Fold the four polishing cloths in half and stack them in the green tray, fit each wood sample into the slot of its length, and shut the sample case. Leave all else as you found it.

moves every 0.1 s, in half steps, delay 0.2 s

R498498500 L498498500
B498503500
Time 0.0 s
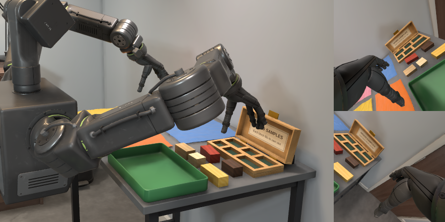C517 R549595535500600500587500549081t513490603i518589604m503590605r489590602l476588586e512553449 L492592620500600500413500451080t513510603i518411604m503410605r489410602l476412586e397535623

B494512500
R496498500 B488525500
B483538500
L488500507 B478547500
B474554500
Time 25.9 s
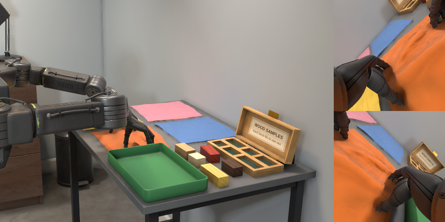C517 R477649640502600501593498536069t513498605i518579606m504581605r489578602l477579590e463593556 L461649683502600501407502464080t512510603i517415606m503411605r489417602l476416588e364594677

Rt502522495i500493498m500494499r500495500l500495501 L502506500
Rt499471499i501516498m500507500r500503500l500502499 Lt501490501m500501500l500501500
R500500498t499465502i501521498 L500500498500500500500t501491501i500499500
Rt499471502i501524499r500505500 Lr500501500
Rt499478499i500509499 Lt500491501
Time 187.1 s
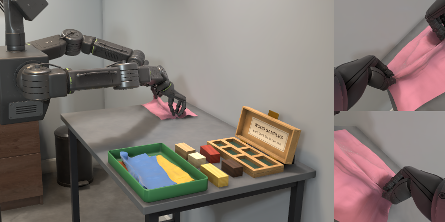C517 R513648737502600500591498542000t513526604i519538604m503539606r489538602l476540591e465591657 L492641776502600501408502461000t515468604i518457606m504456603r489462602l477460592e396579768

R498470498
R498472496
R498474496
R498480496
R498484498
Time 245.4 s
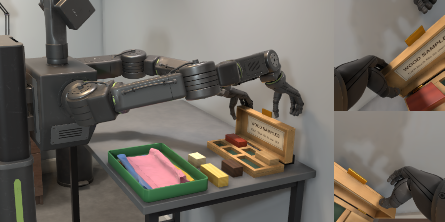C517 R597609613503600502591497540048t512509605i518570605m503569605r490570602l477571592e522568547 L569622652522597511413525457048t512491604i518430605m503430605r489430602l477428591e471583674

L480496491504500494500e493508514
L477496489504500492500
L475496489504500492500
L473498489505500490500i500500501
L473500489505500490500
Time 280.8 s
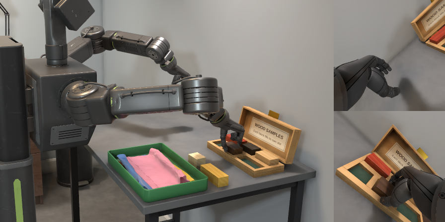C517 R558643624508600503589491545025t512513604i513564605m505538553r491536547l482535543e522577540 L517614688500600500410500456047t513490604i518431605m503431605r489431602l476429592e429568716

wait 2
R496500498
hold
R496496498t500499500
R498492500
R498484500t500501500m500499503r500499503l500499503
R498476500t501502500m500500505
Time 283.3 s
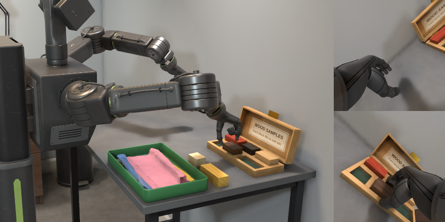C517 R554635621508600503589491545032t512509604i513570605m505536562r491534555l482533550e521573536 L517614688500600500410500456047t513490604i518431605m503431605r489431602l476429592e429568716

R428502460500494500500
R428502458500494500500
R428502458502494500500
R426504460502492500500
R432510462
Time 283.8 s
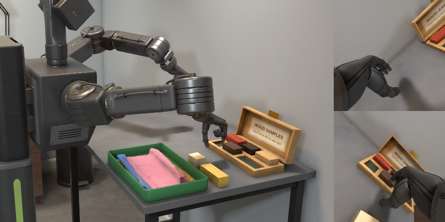C517 R541635614509600504587490548032t512509604i513570605m505536562r491534555l482533550e518574527 L517614688500600500410500456047t513490604i518431605m503431605r489431602l476429592e429568716

R440518469500494500500
R455530476
R473542485
R486544493500498500500
R494540498e508510508
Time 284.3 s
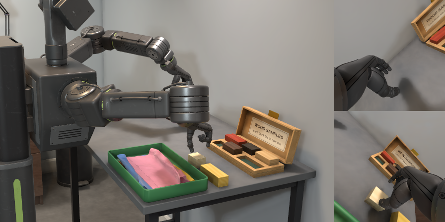C517 R529638608509599505585489552032t512509604i513570605m505536562r491534555l482533550e515577520 L517614688500600500410500456047t513490604i518431605m503431605r489431602l476429592e429568716

R496528500e506508508
Re504504504
hold
hold
hold
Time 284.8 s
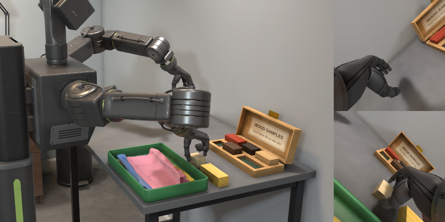C517 R527644607509599505585489552032t512509604i513570605m505536562r491534555l482533550e516580521 L517614688500600500410500456047t513490604i518431605m503431605r489431602l476429592e429568716

Rt500506500i500495500
hold
hold
Rt500504500i500495500
Rt500504500i500495500
Ri500495500
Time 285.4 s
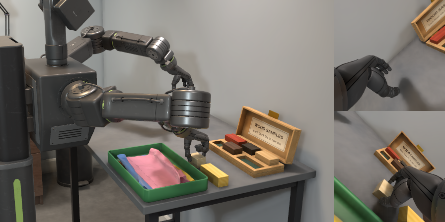C517 R527645607509599505585490552025t512514604i513566605m505536562r491534555l482533550e516580521 L517614688500600500410500456047t513490604i518431605m503431605r489431602l476429592e429568716

Rt500504500i500494500
Ri500495499
Rt501509499i501490498m500500498r500500498l501500499
Rt501515497i502485496m500500497l501500498
Rr500500498
Rt501517496i502484496m500500497r500500498l501500498
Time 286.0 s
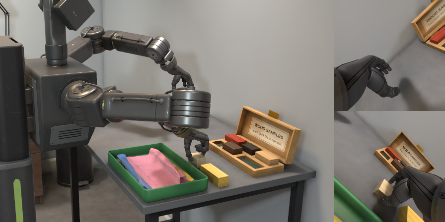C517 R527645607509599505585490552020t512516605i512561605m505536562r491534555l482533550e516580521 L517614688500600500410500456047t513490604i518431605m503431605r489431602l476429592e429568716

Rm500500497r500500498l500500498
Rr500500498
Rm500500497r500500498l500500498
hold
Rm500500497r500500498l500501498
R498496500
R500488500m500501498r500501498l500501498
R500476500
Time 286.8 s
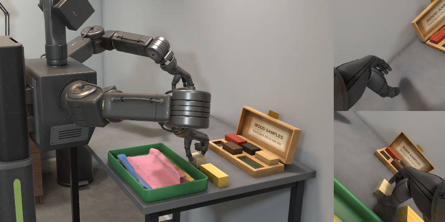C517 R527645607509599505585490552019t513517605i512560605m505536555r492534551l482533545e516580521 L517614688500600500410500456047t513490604i518431605m503431605r489431602l476429592e429568716

R500460502
R500448504498500500500
R502438508r500501499l500501499
R509440518
R518454533500502502500e508466532
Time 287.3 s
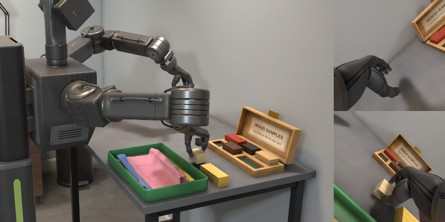C517 R528640607509599505585490552019t512517605i512560605m505537553r492535548l482534543e515578520 L517614688500600500410500456047t513490604i518431605m503431605r489431602l476429592e429568716

R530470548500504502500
R535484560
R541492566500504500500
R540496570500506498500
R542498570
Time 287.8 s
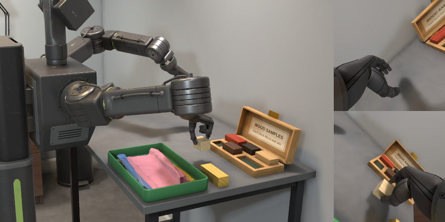C517 R531633612508600504585491551019t513517605i512560605m505537553r492536547l481535542e517572526 L517614688500600500410500456047t513490604i518431605m503431605r489431602l476429592e429568716

R540498570500506498500
R542498570
R542498570502506500500
R542500570
R541502568502506500500e508498575
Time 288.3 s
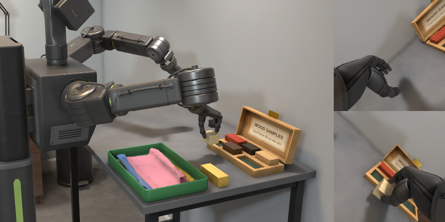C517 R540632627508600503587491548019t513517605i512560605m505537553r492536547l481535542e521570540 L517614688500600500410500456047t513490604i518431605m503431605r489431602l476429592e429568716

R535510558
R526520543
R517528527
R509530514
R504524506500500498500
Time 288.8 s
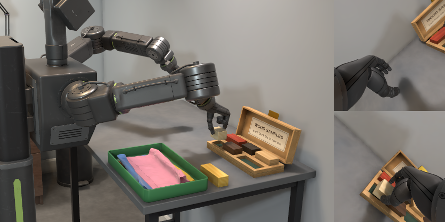C517 R548633639508600504589491546019t512517605i512560605m505537553r492536547l481535542e523571553 L517614688500600500410500456047t513490604i518431605m503431605r489431602l476429592e429568716

R502514502
hold
hold
R498500498
hold
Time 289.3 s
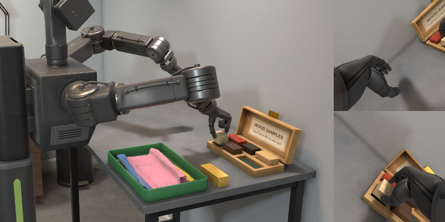C517 R549638641509600504589491545019t512517605i512560605m505537553r492536547l481535542e524573556 L517614688500600500410500456047t513490604i518431605m503431605r489431602l476429592e429568716

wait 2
R498500498
R498502498500500502500
R498504498
R498504498
R498504498
R498504498
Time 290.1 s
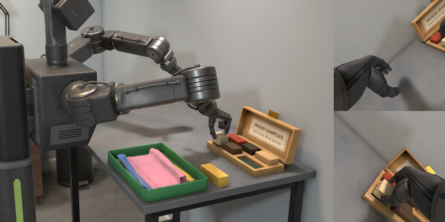C517 R549638641508600504589491545019t512517605i512560605m505537553r492536547l481535542e524573556 L517614688500600500410500456047t513490604i518431605m503431605r489431602l476429592e429568716

R498504498
R498504498
R498504498
R498506498
hold
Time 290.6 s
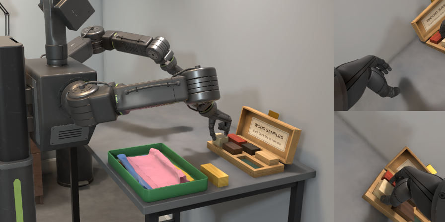C517 R549640641508600503589492546019t512517605i512560605m505537553r492536547l481535542e524574556 L517614688500600500410500456047t513490604i518431605m503431605r489431602l476429592e429568716

R498506500
R498504500
R498506500
hold
R498506498
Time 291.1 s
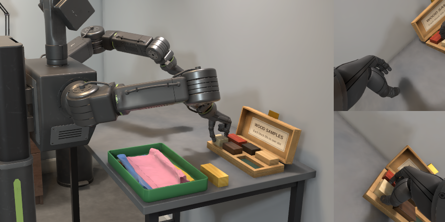C517 R549641641508600503589491546019t512517605i512560605m505537553r492536547l481535542e524575556 L517614688500600500410500456047t513490604i518431605m503431605r489431602l476429592e429568716

hold
R498506498
hold
R498504498
hold
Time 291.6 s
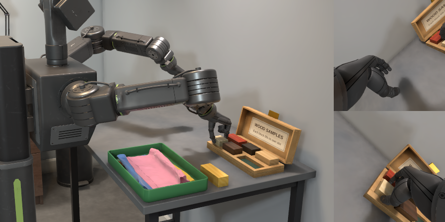C517 R549642641508600503589491545019t512517605i512560605m505537553r492536547l481535542e524575556 L517614688500600500410500456047t513490604i518431605m503431605r489431602l476429592e429568716

hold
Rt501512498i502488498
Rt500504499i500496499
Rt500499500i500501500
Rt500498500i500501500
Rt500498500i500501500
Rt500498500i500502500
Rt500497500i500503500
Rt500496500
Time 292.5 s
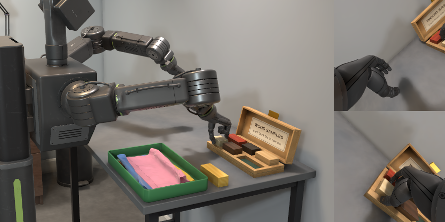C517 R549643641508600503589492545022t512515604i512563605m505537553r492536547l481535542e524576556 L517614688500600500410500456047t513490604i518431605m503431605r489431602l476429592e429568716

Ri500501500
hold
hold
R496500500t501498500
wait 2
R498498498
R498494498t500501500
R498488498
R498480498t500502500m500499504r500499504l500499501
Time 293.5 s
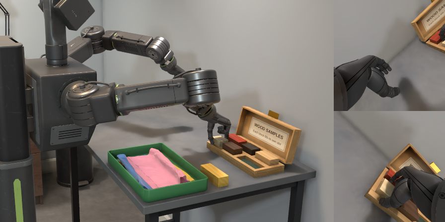C517 R549643641508600503589492545028t513511604i512565605m505537553r492536547l481535542e524576556 L517614688500600500410500456047t513490604i518431605m503431605r489431602l476429592e429568716

R498472498m500499506r500499503l501498504
R498470498m500499506r500498504l501497504
R498470500m500500505r500499504l501499505
R498478500m500500504
Rr500501503
